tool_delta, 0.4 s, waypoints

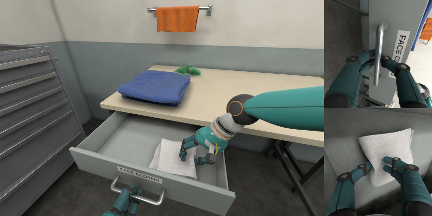R 96 376 288, -40 91 13, -87 -42 26, 25, tips 0 -22 146, 12 20 147, -12 20 147. L -75 379 185, 27 31 91, 7 -95 30, 0, tips 0 5 145, 12 -4 146, -12 -5 146. Base. Head 17 32. Camera 1066, 0 52 85, 100 0 0

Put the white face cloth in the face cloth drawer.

R500498498506500500509t500496499i500505500m500505500 L500500500500500500500t500499499i500502499m500502499 B500500500
